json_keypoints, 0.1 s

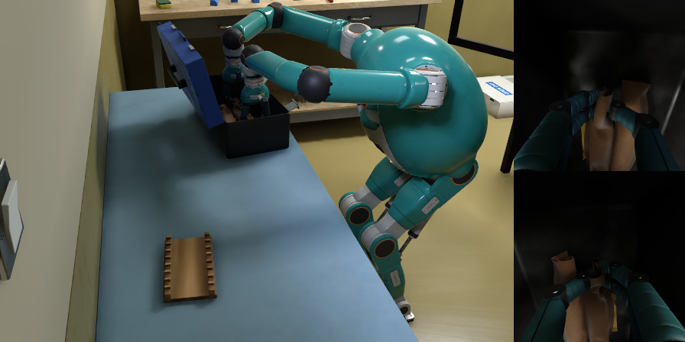R 524 -243 42, -5 -1 -100, -99 -11 5, 0, tips 0 -9 146, 12 4 147, -12 4 145. L 503 -46 43, -5 -1 -100, 99 11 -5, 0, tips 0 12 146, 12 -4 147, -12 -4 147. Base. Camera 879 1451 788, -21 -84 -51, -97 25 0
{"right": {"points": [529.3, -241.1, 161.5, 533.6, -241.5, 41.1, 513.8, -243.6, 42.1], "thumb": [0.0, -8.9, 145.6], "index": [11.5, 3.9, 146.9], "middle": [-11.5, 3.8, 145.5]}, "left": {"points": [509.4, -45.4, 162.4, 513.3, -45.1, 42.1, 493.4, -47.3, 43.1], "thumb": [0.0, 11.9, 145.7], "index": [11.5, -4.2, 147.1], "middle": [-11.5, -4.3, 147.4]}, "base": [0.0, 0.0, 0.000]}

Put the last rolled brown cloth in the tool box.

{"right": {"points": [529.3, -242.1, 159.5, 533.6, -242.5, 39.1, 513.8, -244.6, 40.1], "thumb": [0.0, 23.8, 123.3], "index": [11.5, -23.9, 130.2], "middle": [-11.5, -18.6, 131.9]}, "left": {"points": [509.3, -44.3, 160.9, 513.3, -44.1, 40.6, 493.4, -46.3, 41.6], "thumb": [0.0, -21.2, 124.3], "index": [11.5, 23.4, 130.5], "middle": [-11.5, 23.9, 130.0]}, "base": [0.0, -0.1, 0.000]}
